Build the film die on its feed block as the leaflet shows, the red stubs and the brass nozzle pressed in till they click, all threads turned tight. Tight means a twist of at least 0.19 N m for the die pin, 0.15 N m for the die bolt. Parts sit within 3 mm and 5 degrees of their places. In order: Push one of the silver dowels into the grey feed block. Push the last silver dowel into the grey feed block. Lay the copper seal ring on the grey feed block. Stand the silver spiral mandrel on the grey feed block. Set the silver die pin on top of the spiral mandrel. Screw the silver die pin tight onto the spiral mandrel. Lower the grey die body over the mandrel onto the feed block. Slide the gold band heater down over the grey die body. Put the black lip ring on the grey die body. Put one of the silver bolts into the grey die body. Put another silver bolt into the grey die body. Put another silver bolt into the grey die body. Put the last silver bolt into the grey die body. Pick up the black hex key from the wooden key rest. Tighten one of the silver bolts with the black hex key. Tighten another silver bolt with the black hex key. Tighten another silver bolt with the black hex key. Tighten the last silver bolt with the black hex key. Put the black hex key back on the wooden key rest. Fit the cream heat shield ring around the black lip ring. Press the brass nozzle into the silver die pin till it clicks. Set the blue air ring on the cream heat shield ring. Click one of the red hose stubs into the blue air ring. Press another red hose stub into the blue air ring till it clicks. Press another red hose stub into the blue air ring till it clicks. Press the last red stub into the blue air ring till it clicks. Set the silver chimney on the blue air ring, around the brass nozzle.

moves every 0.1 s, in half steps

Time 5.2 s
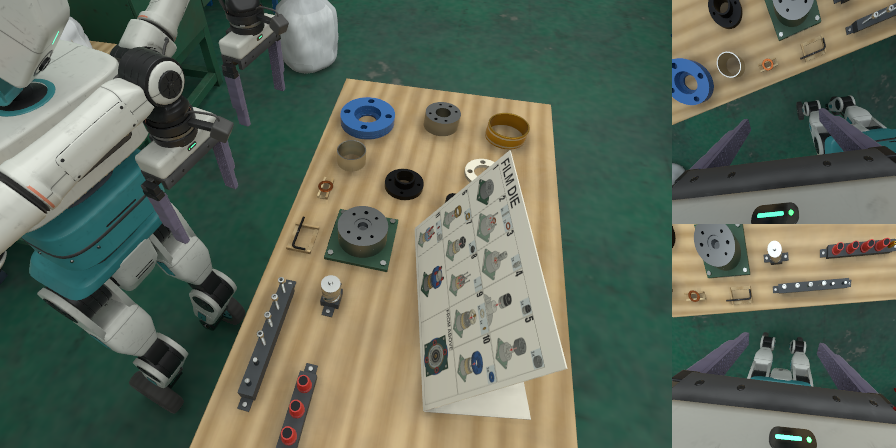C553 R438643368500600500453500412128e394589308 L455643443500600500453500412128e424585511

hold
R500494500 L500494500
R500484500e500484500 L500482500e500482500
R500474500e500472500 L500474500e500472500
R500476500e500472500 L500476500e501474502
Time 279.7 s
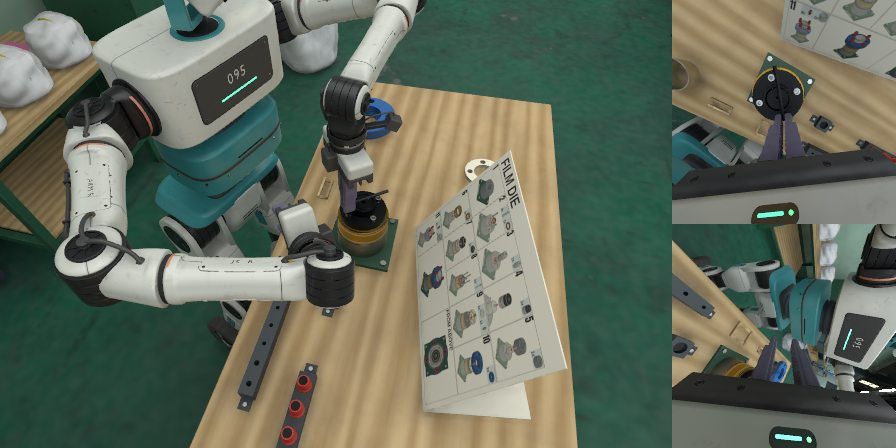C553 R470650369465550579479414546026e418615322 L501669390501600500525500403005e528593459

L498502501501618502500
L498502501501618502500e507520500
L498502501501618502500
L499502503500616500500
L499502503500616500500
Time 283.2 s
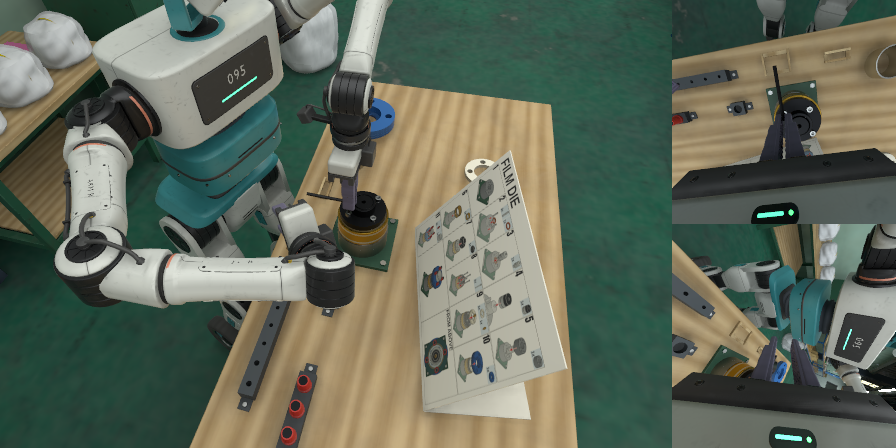C553 R470650369465550579479413546026e418615322 L502667390499600500518500598005e516572458

L499502503500394500500
L499502503500434500500
L498502501502476499500
L500504500
L502506499500500500500
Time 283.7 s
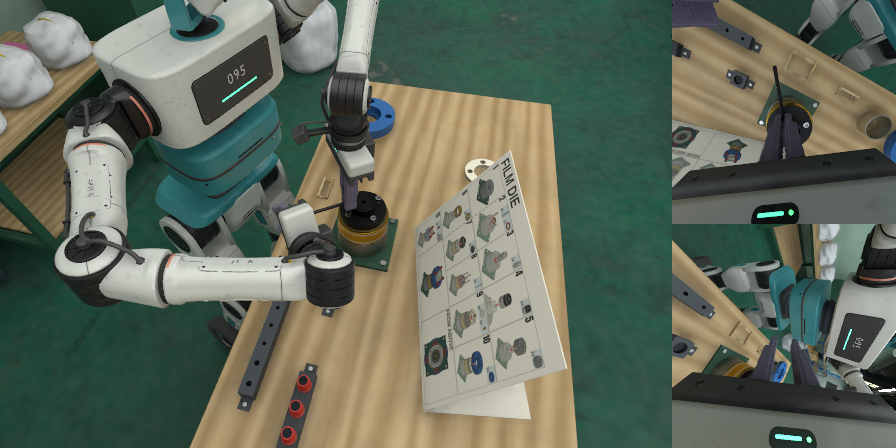C553 R470650369465550579479413546026e418615322 L501668390500600500467500594005e511569457

L500508500
L500510500
hold
hold
hold
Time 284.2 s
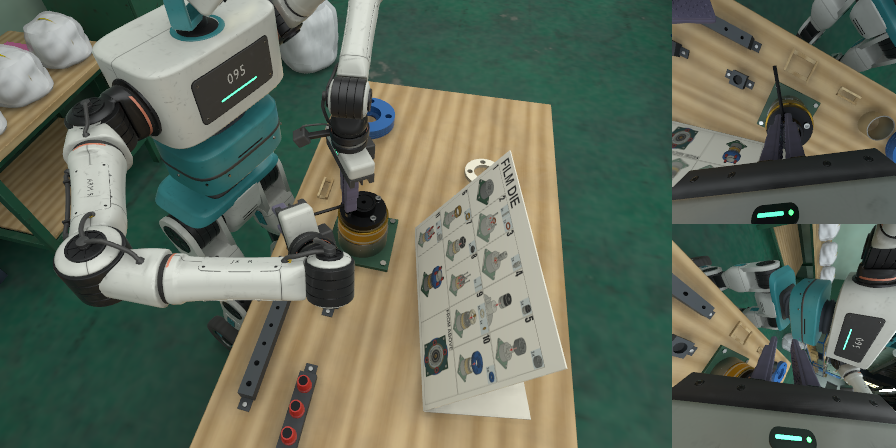C553 R469650369465550579479414546026e418615322 L502670390500600500467500594005e512569457

L500502500500550500500
L501502497500598500500
L501502497500616500500
L501502497498618501500
L501502497498620501500
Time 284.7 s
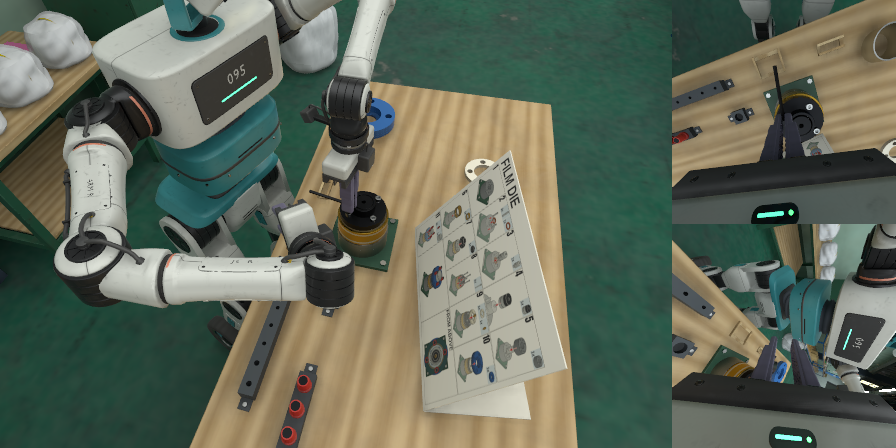C553 R469650369465550579479414546026e418615322 L502670390500600500554500584005e518576458

L500502496500620500500e524530502
L498502497500618500500
L498502497500618500500
L498502497499618503500
L498502497499618503500e518530503
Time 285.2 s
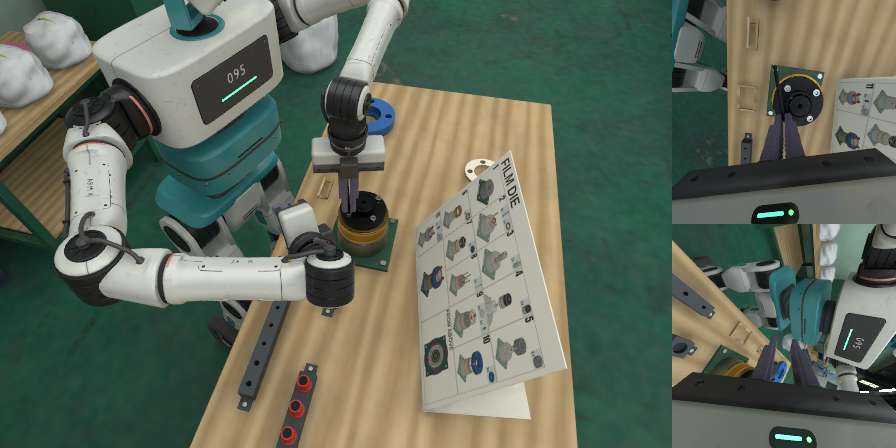C553 R470650369465550579479414546026e418615322 L501670390500600501600500491005e524584458

L496502498498620501500
L497502499498620501500
L497502499499618503500
L497502499501618502500e510522501
L497502499500618500500
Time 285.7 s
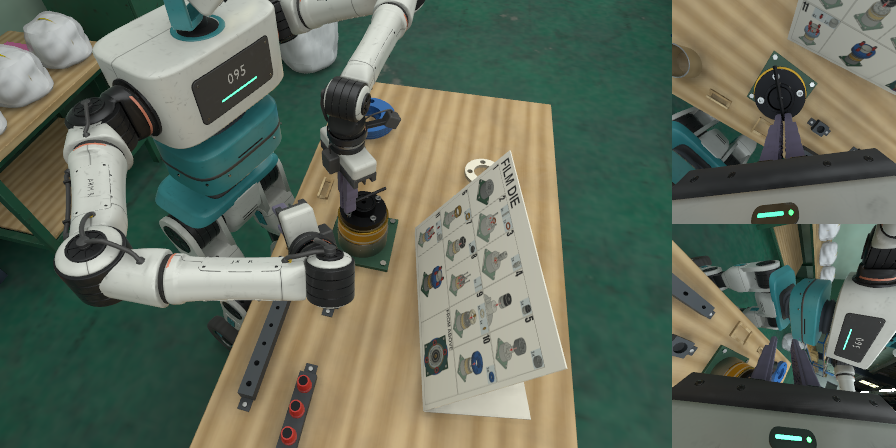C553 R470650369465550579479414546026e418615322 L501670390501600500537500407005e528591459

L497502499500618500500
L498502501499620503500
L498502501499620503500e509520504
L498502501500618500500
L498502501500618500500
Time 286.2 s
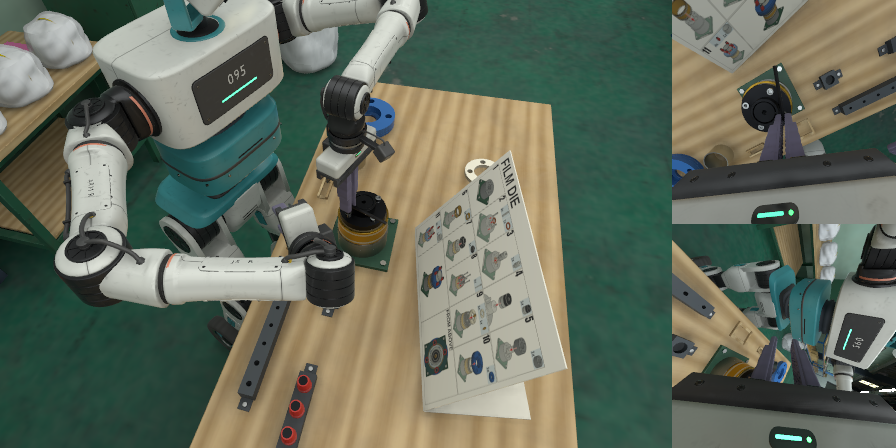C553 R470650369465550579479414546026e418615322 L501670390501600500442500419005e530596459

L500502500501618502500
L501502502501618502500
L500502500500618500500e505514501
L500502500500608500500
L500498500500564500500
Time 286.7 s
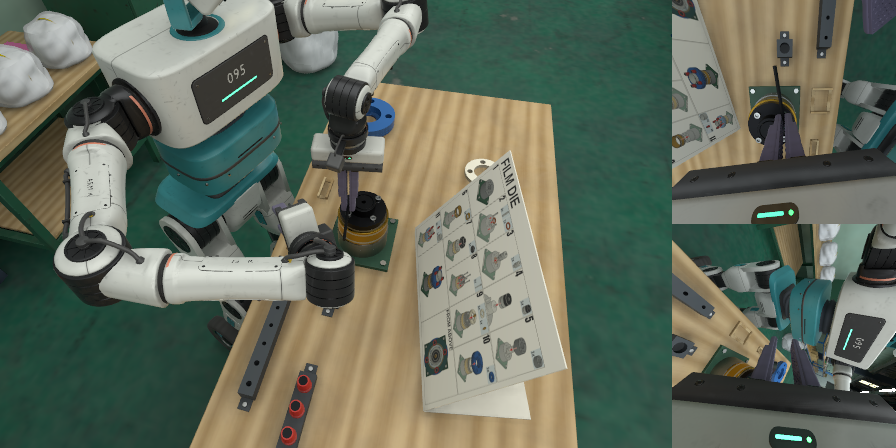C553 R470650369465550579479414546026e418615322 L501670390500600500401500513005e531601459

L500494500500518500500
L500490500500496500500
L500488500500484500500
L498492501500446500500
L497496499500406500500
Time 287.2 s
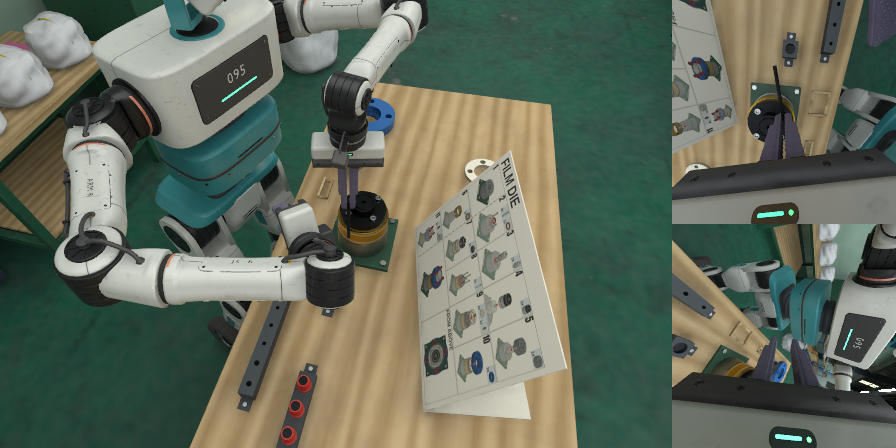C553 R470650369465550579479413546026e418615322 L501668391500600500400500502005e531600459

L497500499500388500500e494478501
L499500498498384501500
L499500498498384501500
L499500498500384500500
L498500497500384500500e489476497
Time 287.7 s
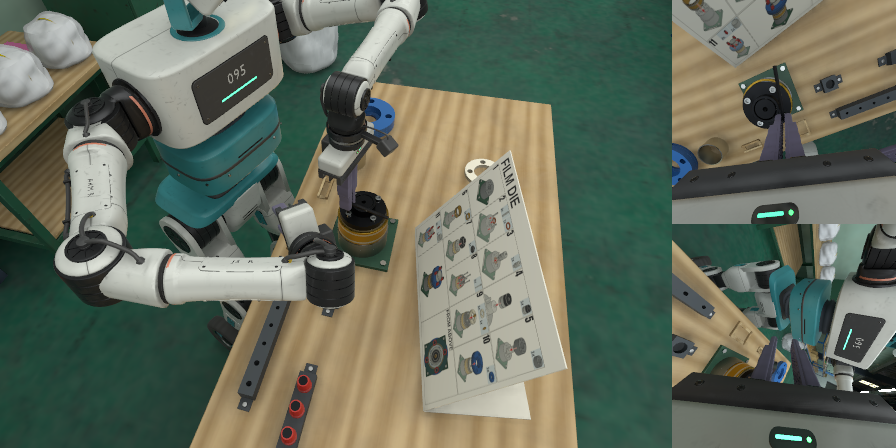C553 R470650369465550579479413546026e418615322 L500668390500600500460500408005e530595459

L501500497500384500500
L501498497500384500500
L501500497500384500500
L502500499500384500500e489474502
L502500499498384501500
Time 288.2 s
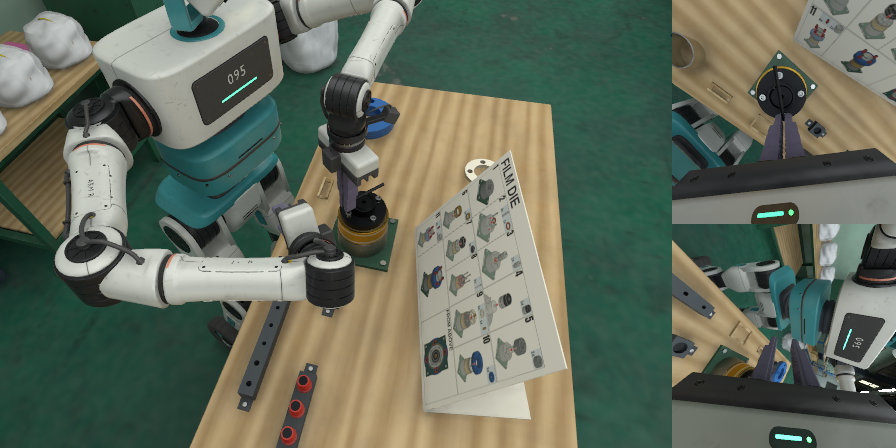C553 R470650369465550579479413546026e418615322 L501668389500600500563500422005e527589459

L502498499500386500500
L500500500500386500500
L502500499500384500500e483470499
L503500501500384500500
L503500501500384500500
